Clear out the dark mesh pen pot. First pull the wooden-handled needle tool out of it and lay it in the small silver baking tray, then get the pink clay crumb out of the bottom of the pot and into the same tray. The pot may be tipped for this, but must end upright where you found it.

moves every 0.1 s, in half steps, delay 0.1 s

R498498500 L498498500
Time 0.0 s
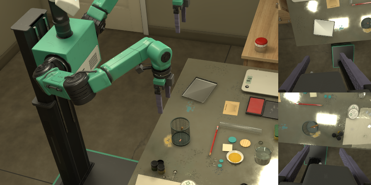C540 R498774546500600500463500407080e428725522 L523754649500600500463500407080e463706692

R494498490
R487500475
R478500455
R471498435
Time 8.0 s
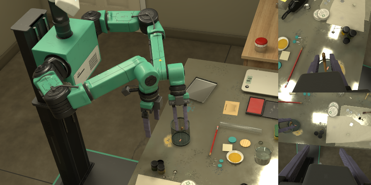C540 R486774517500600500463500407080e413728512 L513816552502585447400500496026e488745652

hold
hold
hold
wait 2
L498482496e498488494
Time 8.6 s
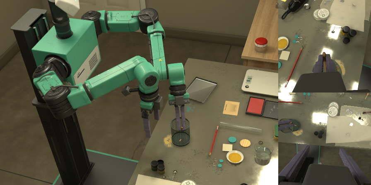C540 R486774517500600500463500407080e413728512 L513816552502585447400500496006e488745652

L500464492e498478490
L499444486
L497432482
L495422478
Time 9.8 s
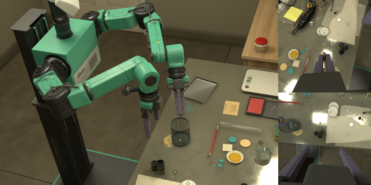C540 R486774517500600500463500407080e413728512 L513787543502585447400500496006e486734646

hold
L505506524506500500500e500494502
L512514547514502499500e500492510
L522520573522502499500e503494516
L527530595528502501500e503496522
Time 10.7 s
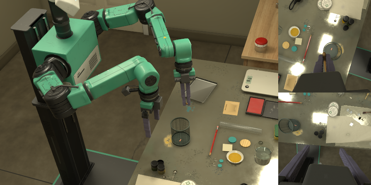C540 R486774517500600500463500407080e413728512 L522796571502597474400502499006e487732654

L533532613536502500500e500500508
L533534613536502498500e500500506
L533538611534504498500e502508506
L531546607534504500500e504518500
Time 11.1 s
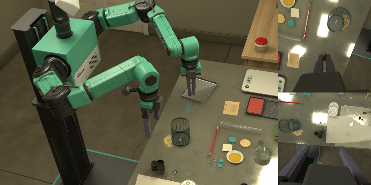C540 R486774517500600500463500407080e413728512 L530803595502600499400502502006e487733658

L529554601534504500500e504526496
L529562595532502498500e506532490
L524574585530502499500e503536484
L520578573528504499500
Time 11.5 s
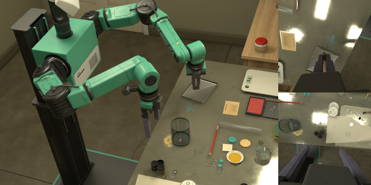C540 R486774517500600500463500407080e413728512 L536816616501597522400500504006e488739656

L515576559522504497500
L512568543518502497500
L507550530512500497500
L503532518508502498500
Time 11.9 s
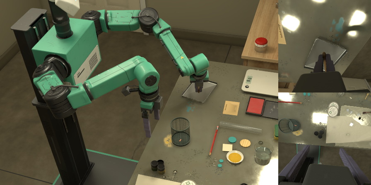C540 R486774517500600500463500407080e413728511 L540832627502593537400500506006e488748652

L500514510
L498504504500500500500
hold
hold
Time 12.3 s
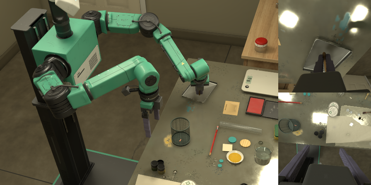C540 R486774517500600500463500407080e413728511 L540835629503592539400500506006e488749651

L498510498
L498522496
L496524496
L498520498500500500510
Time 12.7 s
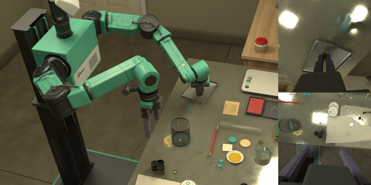C540 R486774517500600500463500407080e413728512 L540838628502592539400500506006e487752649

hold
L498502500
hold
hold
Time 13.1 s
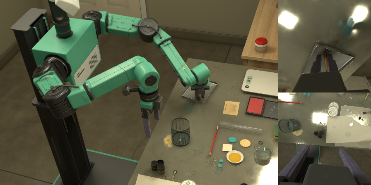C540 R486774517500600500463500407080e413728512 L540840627502592539400500506016e487754648

hold
hold
L498478504
L496456504
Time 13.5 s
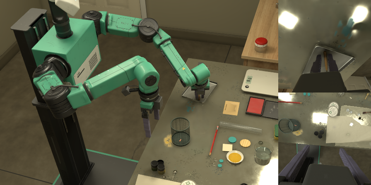C540 R486774517500600500463500407080e413728512 L540840627502592539400500506016e487754648

L494432494498502500500e507454514
L489418481496504500500
L482408469492506502500
L478408457490510504500
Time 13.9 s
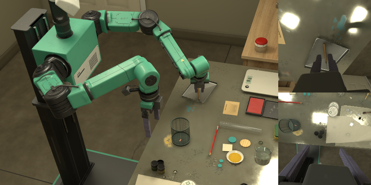C540 R486774517500600500463500407080e413728512 L539825625504593537400500508016e488742654

L473420441488512505500
L466438426486514505500e495470480
L460460412484516505500e495480470
L455480404484516505500e494494462
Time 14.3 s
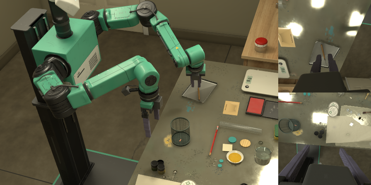C540 R486774517500600500463500407080e413728512 L533810611504596528402499518016e487735652

L455492402484516505500e494504454
L455496400482516505500e492506454
L455494400482516505500e490508450
L453494402482516505500e488510451
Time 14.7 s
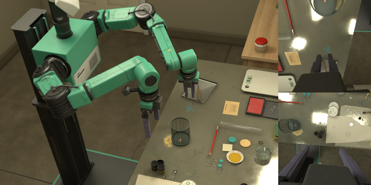C540 R486774517500600500463500407080e413728512 L525808592504598518404498528016e486735645

L453496402482516505500e485516449
L457500406482516505500e481514447
L464510422486512503500
L471524439488510503500
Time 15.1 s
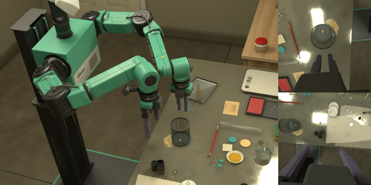C540 R486774517500600500463500407080e413728512 L515808569501600505409499541016e482738632

L480528463
L489524483496504500500
L496512496
L498504500498500500500
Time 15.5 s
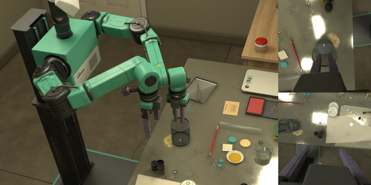C540 R486774517500600500463500407080e413728512 L512813561500600501410500544016e480741628

hold
hold
L498514504
L498532504
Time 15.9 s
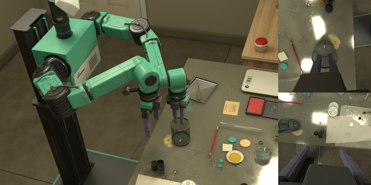C540 R486774517500600500463500407080e413728512 L512814561500600500410500545016e480742628

L498552504
L500566504498500498500
L498572502
L498572502
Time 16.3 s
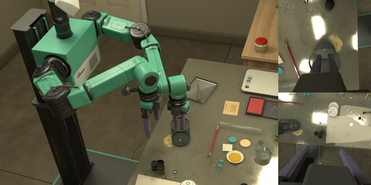C540 R486774517500600500463500407080e413728512 L512826561500600500410500544016e479750627

L498564502
L498552504e481528477
L498536504e485518481
L498522502e487516487
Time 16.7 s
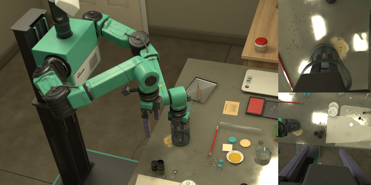C540 R486773517500600500463500407080e413728512 L512839561500600500410500545016e476756623

hold
L498500504
hold
L498500504500500500497
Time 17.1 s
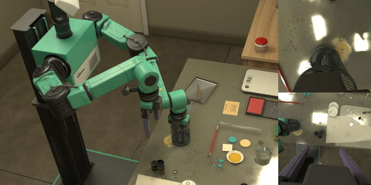C540 R486774517500600500463500407080e413728512 L512841561500600499410501544016e475757622

hold
hold
L496500504500500500497
hold
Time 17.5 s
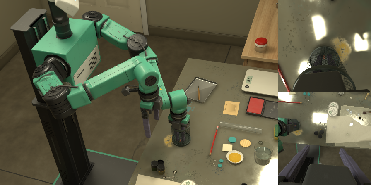C540 R486774517500600500463500407080e413728512 L512841561500600499410501544010e475757622

L498500504500500500497
hold
L498500504500500500497
hold
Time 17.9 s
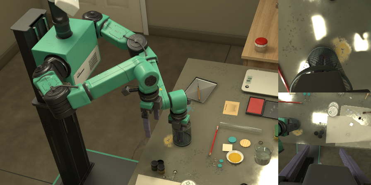C540 R486774517500600500463500407080e413728512 L512841561500600500410501544004e475757622

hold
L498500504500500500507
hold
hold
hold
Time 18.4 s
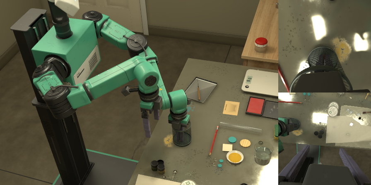C540 R486774517500600500463500407080e413728512 L512841561500600500411500545004e475757622

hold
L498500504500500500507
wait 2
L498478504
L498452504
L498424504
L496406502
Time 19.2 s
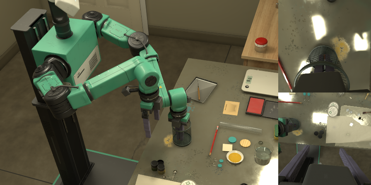C540 R486774517500600500463500407080e413728512 L512835561501600500410501545004e478752625

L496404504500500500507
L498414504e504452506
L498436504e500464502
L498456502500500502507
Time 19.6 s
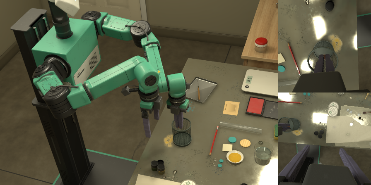C540 R486774517500600500463500407080e413728512 L512816561501600499411501545005e480742628

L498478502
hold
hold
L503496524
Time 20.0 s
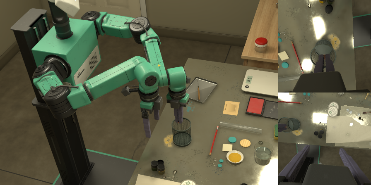C540 R486774517500600500463500407080e413728512 L512812561500600499410500545004e480741629

L510496548
L518494575
L523496593
L525502605e522486587
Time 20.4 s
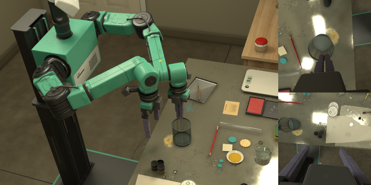C540 R486774517500600500463500407080e413728512 L515812572501600499410501545004e486738643

L527506609502500500500
L525510609
L525516607
L527518607e497504572
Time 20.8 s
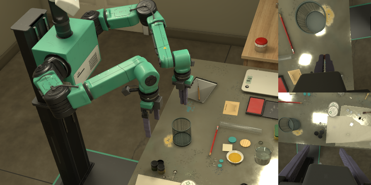C540 R486774517500600500463500407080e413728511 L521814594501600499410501545004e488737663

L527520607e491504570
L527520607e487506569
L525524605
L525536599
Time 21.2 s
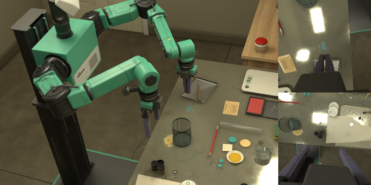C540 R486774517500600500463500407080e413728512 L527818617500600499410501544004e485738678

L522550589
L515558569
L510558550
L506548532
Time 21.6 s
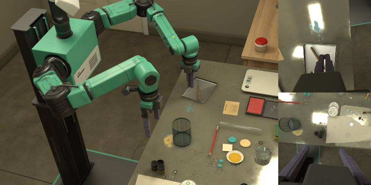C540 R486773518500600500463500407080e413728512 L531829633500600500410500545004e483743685

L503532518
L500514506e504504494
Le504498492
L498498500
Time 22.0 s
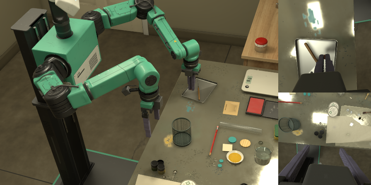C540 R486773517500600500463500407080e413728511 L532835637500600500410500545004e483745685

hold
L498502502
L498510500
L498520500
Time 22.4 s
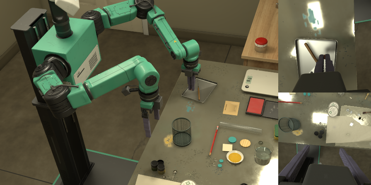C540 R486774517500600500463500407080e413728511 L532836637500600500410501544004e483745685

L498524500
L498522500500500500510
L496512500
hold
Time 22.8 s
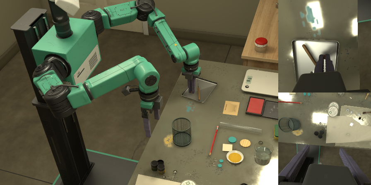C540 R486774517500600500463500407080e413728511 L532841637500600500410500545004e484747683

L498498500
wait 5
L498498500
hold
hold
L498478500500500500503
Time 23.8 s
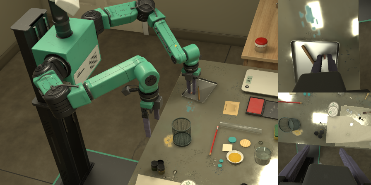C540 R486774517500600500463500407080e413728511 L532841637500600500410500544014e484747683

L498454500500500500531
L500428500
L498414500502500502540e494464508
L498412500502500502525
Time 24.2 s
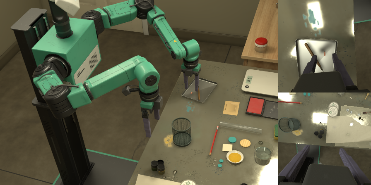C540 R486774517500600500463500407080e413728512 L532830637500600500410500544059e482742686

L498424500500500500515
L498442500
L498462500
L498480500
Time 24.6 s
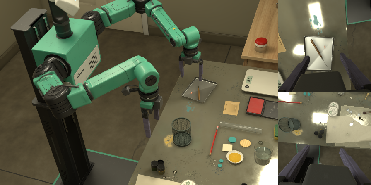C540 R486773517500600500463500407080e413728512 L532816636500600500410500544080e481738689

hold
hold
hold
hold
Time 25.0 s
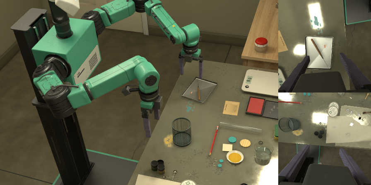C540 R486774517500600500463500407080e413728512 L532815636500600500410500544080e481738689

hold
hold
hold
hold
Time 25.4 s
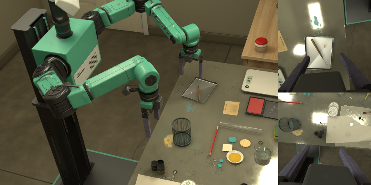C540 R486773517500600500463500407080e413728512 L532815636500600500410500544080e481738689

hold
hold
hold
hold
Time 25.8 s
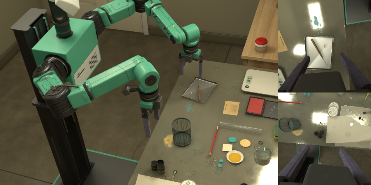C540 R486774517500600500463500407080e413728512 L532815636500600500410500544080e481738689

done
